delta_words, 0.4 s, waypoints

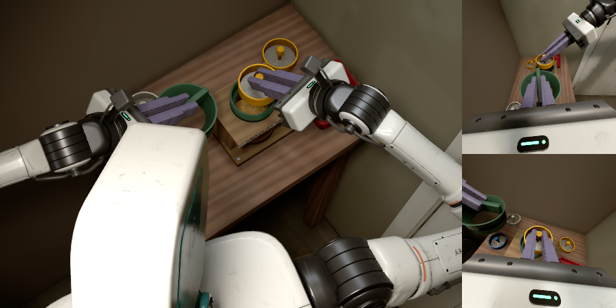R 56 1034 604, -58 60 56, 69 0 72, 14. L -76 987 525, 61 56 56, 68 0 -73, 11. Base. Camera 2045, 0 92 40, 100 0 0

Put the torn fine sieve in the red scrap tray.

R right 93 down 11 away 41 cw 10 close 14 L up 1 close 11 B500500500
